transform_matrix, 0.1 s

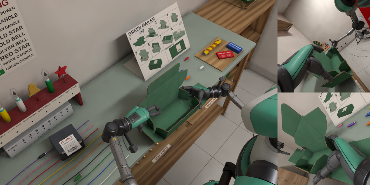R 451 -281 51, 22 97 -9, 97 -23 -2, 96, tips 15 -32 111, 21 124 111, 4 122 115, -13 121 112, -27 115 94. L 514 11 189, -11 -55 -83, 31 77 -55, 96, tips 15 12 123, 24 -105 125, 6 -107 126, -10 -40 66, -22 -39 59. Base. Camera 221 587 1142, 33 -55 -76, -86 -51 0
right matrix: 0.044 0.974 0.222 0.451 0.081 -0.225 0.971 -0.281 0.996 -0.024 -0.089 0.051; gripper: 0.096; thumb: 0.015 -0.032 0.111; index: 0.021 0.124 0.111; middle: 0.004 0.122 0.115; ring: -0.013 0.121 0.112; little: -0.027 0.115 0.094
left matrix: -0.943 0.314 -0.106 0.514 0.319 0.775 -0.546 0.011 -0.090 -0.549 -0.831 0.189; gripper: 0.096; thumb: 0.015 0.012 0.123; index: 0.024 -0.105 0.125; middle: 0.006 -0.107 0.126; ring: -0.010 -0.040 0.066; little: -0.022 -0.039 0.059
base: 0.000 0.000 0.000

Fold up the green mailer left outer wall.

right matrix: 0.052 0.974 0.219 0.451 0.051 -0.222 0.974 -0.282 0.997 -0.040 -0.062 0.044; thumb: 0.015 -0.030 0.112; index: 0.021 0.123 0.112; little: -0.028 0.115 0.094
left matrix: -0.942 0.298 -0.156 0.523 0.322 0.671 -0.668 0.039 -0.094 -0.679 -0.728 0.165; thumb: 0.015 0.013 0.123; index: 0.024 -0.107 0.124; middle: 0.006 -0.106 0.126; little: -0.022 -0.039 0.060
